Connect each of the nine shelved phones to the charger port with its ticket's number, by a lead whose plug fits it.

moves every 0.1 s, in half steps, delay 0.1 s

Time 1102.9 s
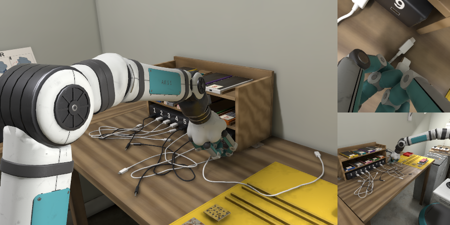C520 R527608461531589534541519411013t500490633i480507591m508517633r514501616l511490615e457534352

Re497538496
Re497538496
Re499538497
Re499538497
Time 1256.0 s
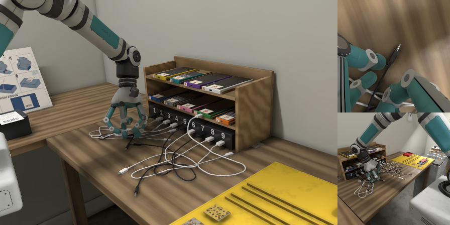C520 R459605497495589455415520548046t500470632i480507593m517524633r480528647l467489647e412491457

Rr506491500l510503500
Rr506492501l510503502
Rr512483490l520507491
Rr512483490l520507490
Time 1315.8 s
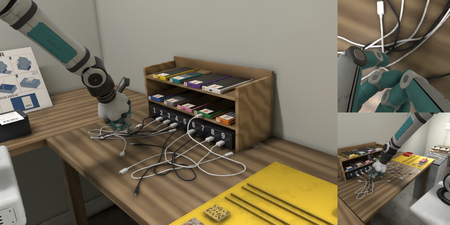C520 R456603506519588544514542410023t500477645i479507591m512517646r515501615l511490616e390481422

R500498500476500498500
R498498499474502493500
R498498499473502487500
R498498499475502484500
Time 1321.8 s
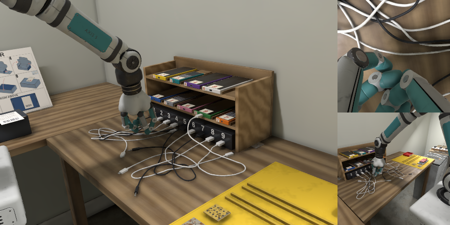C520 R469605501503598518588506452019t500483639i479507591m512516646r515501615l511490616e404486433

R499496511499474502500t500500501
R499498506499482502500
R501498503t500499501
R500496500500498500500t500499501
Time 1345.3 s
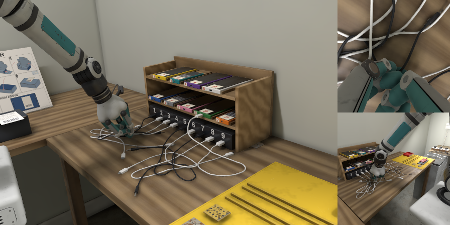C520 R457606501535592517531507405003t500492646i479507590m505506646r514502615l510492616e390482426

R484482468495502504500
R485488464496504503500
R491494463499508502500
R494498462499510502500
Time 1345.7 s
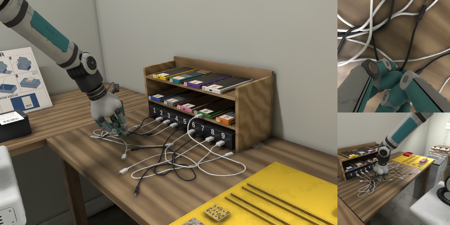C520 R453604494533593515528505404003t500492646i479507590m505506646r514502615l510492616e386480420

R495502463499512502500
R500510470500512500500
R508516482500512500500
R509518489500510500500
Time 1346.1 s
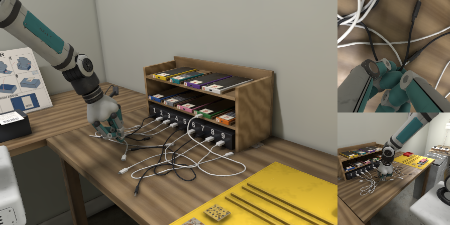C520 R453605487533594512520505402003t500492646i479507590m505506646r514502615l510492616e386480419

R507514495500508500500
R505506496
hold
hold
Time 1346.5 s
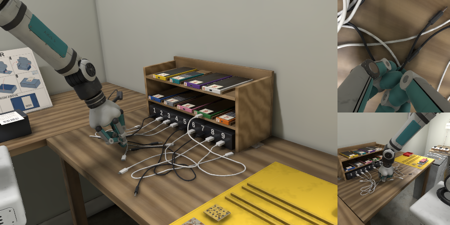C520 R454608486534594510515505401003t500492646i479507590m505506646r514502615l510492616e387481421

hold
hold
hold
R495498504500498500500
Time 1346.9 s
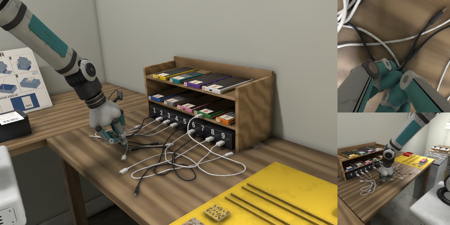C520 R454608486534594510515505401003t500492646i479507590m505506646r514502615l510492616e387481421

R491498511
R488500518500496500500
R483500523500494500500
R481500526500494500500
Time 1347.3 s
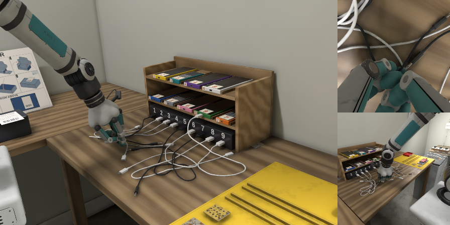C520 R452608489533594510517505402003t500492646i479507590m505506645r514502615l510492616e387481422

R482500524502494501500
R484502521502502501500
R489506516501510498500
R491508511500512500500
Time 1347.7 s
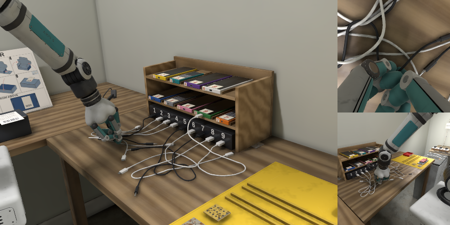C520 R448609495533594511518505402003t500492646i479507590m505506645r514502615l510492616e388481425

R494504506500510500500
R497500501500506500500
hold
hold
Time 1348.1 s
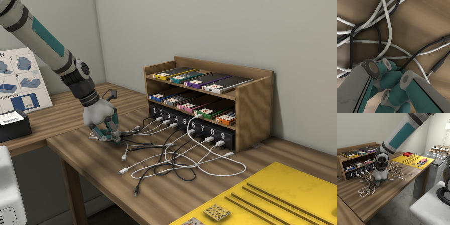C520 R447610496534594508512505401003t500492646i479507590m505506645r514502615l510492616e388482427

R501500498t500491501m506509501
Rt500481503
Rt500481503
Rt500486500m506509501
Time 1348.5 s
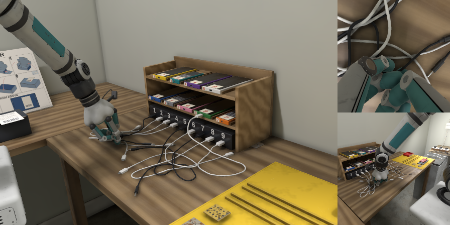C520 R448610496534594508511505401017t500480648i479507590m509512646r514502615l510492616e388482427

Rt500495498
Rt500501496
hold
Rm501501500
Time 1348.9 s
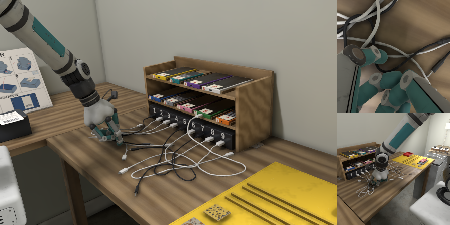C520 R448610496534594508511505401027t500473646i479507590m514519647r514502615l510492616e388482427

hold
Rt500499501
hold
Rt500499501
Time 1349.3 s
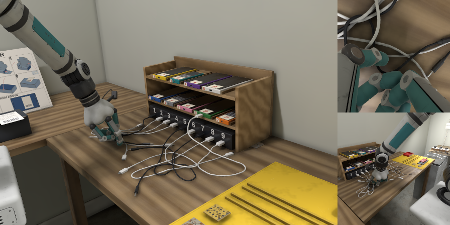C520 R448610496534594508511505401027t500474645i479507590m514519647r514502615l510492616e388482427

Rt500499501
hold
hold
R499488497
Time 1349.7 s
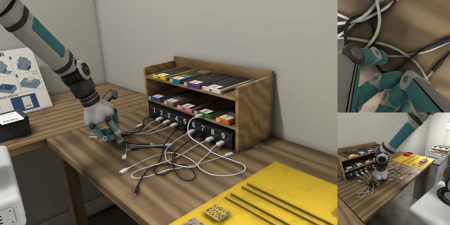C520 R448610496534594508511505401028t500473646i479507590m514519647r514502615l510492616e388482427

R501478498502500501500
R512466500
R525456500502502505500
R540452502504502509500
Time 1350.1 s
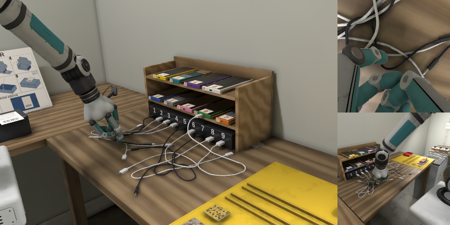C520 R449606496534594509512505401028t500473646i479507590m514519647r514502615l510492616e387481424

R551454503505502512500
R546464503504502509500
R533474502503502506500
R516486500
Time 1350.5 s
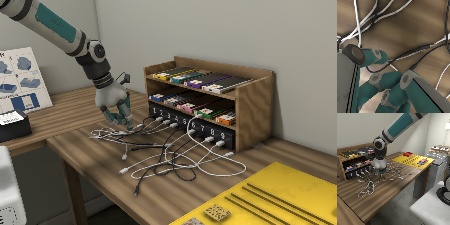C520 R459596498526596511509509401028t500473646i479507590m514519647r514502615l510492616e389481423

hold
R499498497
hold
Rt500509495i512496529m491487486r490497507l493507509
R496498495t500515486i563480562m493490486r485509516l436488537
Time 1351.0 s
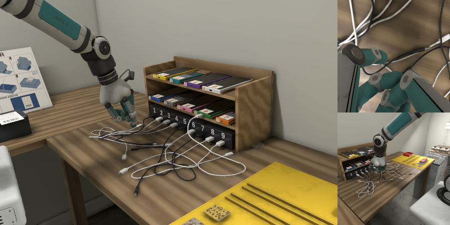C520 R460595498525596512509510401028t500473646i479507590m514519647r514502615l510492616e389481423

R494498494t500510487i626459542m497496488r483512515l382468514
Rt500500493m503504495r486512508l392470499
Rt500493497i582475486m505504495r487514507l436484483
Rt500490499m505506497r489513504l480497487
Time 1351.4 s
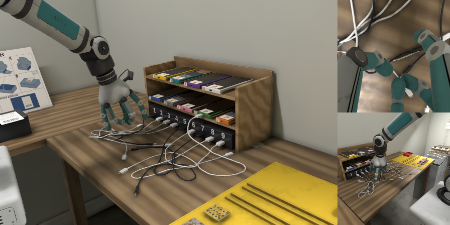C520 R459595497526596512509510401013t500484633i578474651m510515635r499510628l412468646e389481423

Rt500488499i511497492m506508500r488509502l494500495
R499498497t500491500i510497492m505507500l492498493
hold
Rt500498500r497502500
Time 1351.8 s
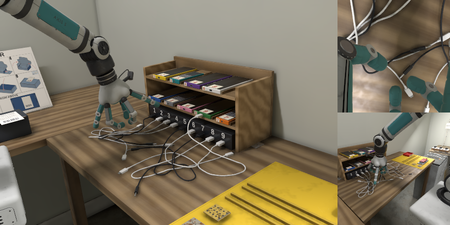C520 R459595497526596512509510401039t500472633i608465633m516522633r486523633l391465633e389481423

Re496510495
R499496497e493518492
Re491524488
Re491526488
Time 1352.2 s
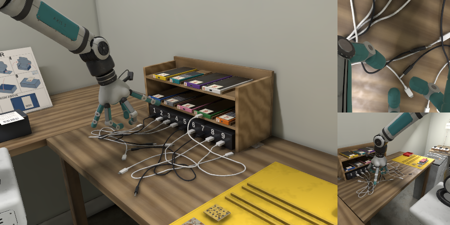C520 R459595497525596512509510401044t500470633i612464630m518524632r483525633l387463629e387484421

Re491530488
Re491534488
Re489536487
Re489538487
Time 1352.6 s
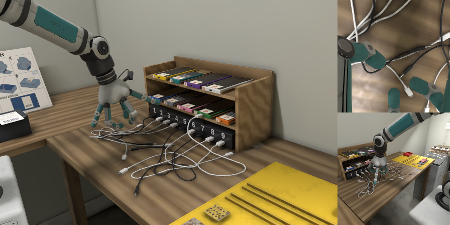C520 R459595497525596512509510401044t500470633i612464630m518524632r483525633l387463629e385491418

Re491538488
Re491538488
Re491538491
Re493538492
